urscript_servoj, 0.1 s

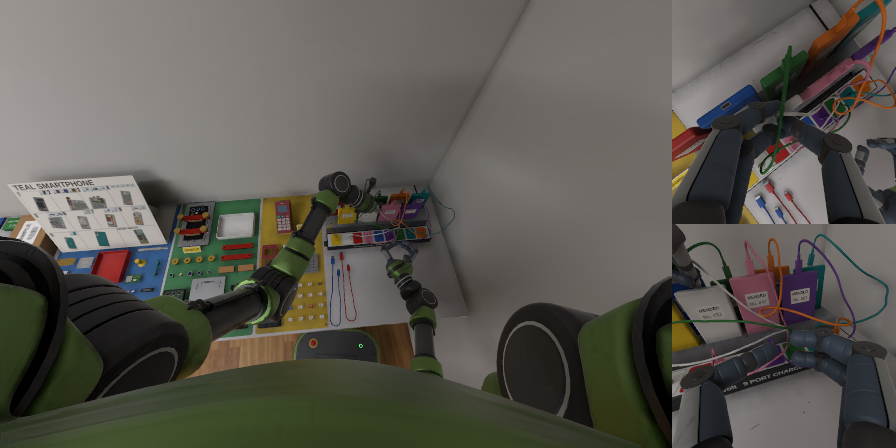R joints 12 -22 84 107 -48 -25, 481 -216 112, 98 -12 -17, -12 -99 0, 13, tips 0 -15 129, 12 14 131, -12 14 131. L joints -23 18 79 48 -79 67, 589 -101 177, 41 -32 -86, -55 -83 5, 0, tips 0 1 141, 12 -10 147, -12 6 141. Torso joints 816. Base. Head 3 62. Camera 97 2 953, 47 2 -88, 5 -100 0
servoj([0.2136, -0.3875, 1.4645, 1.8619, -0.8298, -0.4408]) # right
rq_move(229) # right
set_thumb([0.000, -0.015, 0.129]) # right
set_index([0.012, 0.014, 0.131]) # right
set_middle([-0.012, 0.014, 0.131]) # right
servoj([-0.3988, 0.3088, 1.3827, 0.8431, -1.3830, 1.1660]) # left
rq_move(255) # left
set_thumb([0.000, 0.001, 0.141]) # left
set_index([0.012, -0.010, 0.147]) # left
set_middle([-0.012, 0.006, 0.141]) # left
set_torso([0.816])
set_base([0.000, 0.000, 0.0000])
set_head([0.0486, 1.0798])

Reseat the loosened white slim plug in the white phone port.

servoj([0.2128, -0.3871, 1.4648, 1.8614, -0.8288, -0.4398]) # right
set_middle([-0.012, 0.015, 0.131]) # right
servoj([-0.3958, 0.3066, 1.3714, 0.8450, -1.3776, 1.1562]) # left
set_thumb([0.000, -0.028, 0.119]) # left
set_index([0.012, 0.022, 0.128]) # left
set_middle([-0.012, 0.023, 0.130]) # left
set_base([0.000, 0.000, 0.0001])
set_head([0.0476, 1.0794])
